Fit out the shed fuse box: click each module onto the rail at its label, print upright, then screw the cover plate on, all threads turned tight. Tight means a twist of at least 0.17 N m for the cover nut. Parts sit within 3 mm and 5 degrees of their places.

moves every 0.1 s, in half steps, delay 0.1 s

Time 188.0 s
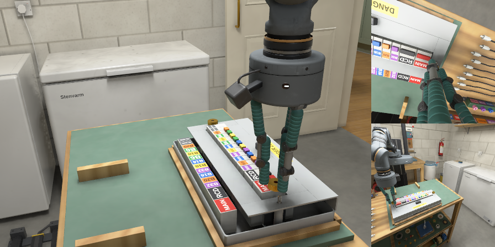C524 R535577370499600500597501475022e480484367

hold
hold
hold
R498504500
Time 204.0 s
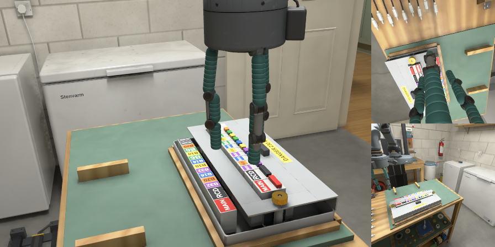C524 R518556362500600500430500429060e464458367

hold
hold
hold
hold
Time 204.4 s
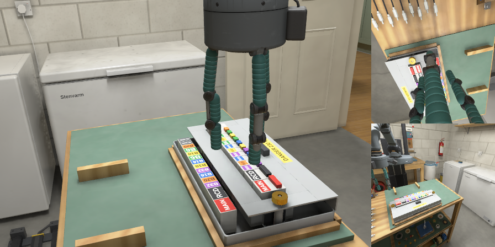C524 R518556362500600500430500429060e464458367

hold
hold
hold
hold
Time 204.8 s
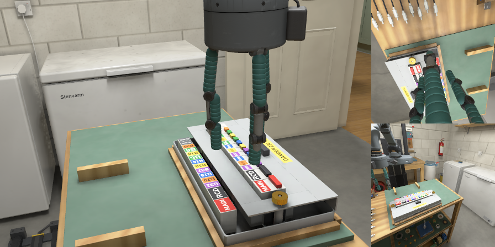C524 R518556362500600500430500429060e464458367

done
